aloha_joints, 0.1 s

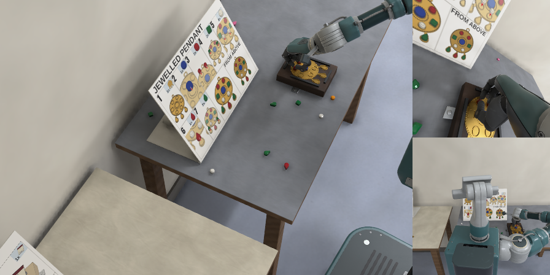R joints 99 59 -118 110 49 -56 78, 565 -236 41, -1 0 -100, 99 -17 -1, 0, tips 18 38 105, 20 57 106, 7 42 68, -9 40 61, -21 40 55. Torso joints 630. Base. Camera 42 974 1471, 35 -46 -81, -83 -56 -3
[1.735, 1.023, -2.064, 1.913, 0.852, -0.973, 1.368, 0.00, 0.018, 0.038, 0.105, 0.020, 0.057, 0.106, 0.007, 0.042, 0.068, -0.009, 0.040, 0.061, -0.021, 0.040, 0.055, 0.630, 0.000, 0.000, 0.000]

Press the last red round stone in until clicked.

[1.747, 1.016, -2.042, 2.012, 0.833, -1.055, 1.422, 0.15, 0.018, 0.026, 0.107, 0.017, 0.068, 0.107, 0.006, 0.044, 0.074, -0.010, 0.040, 0.064, -0.021, 0.039, 0.059, 0.630, 0.000, 0.000, 0.000]
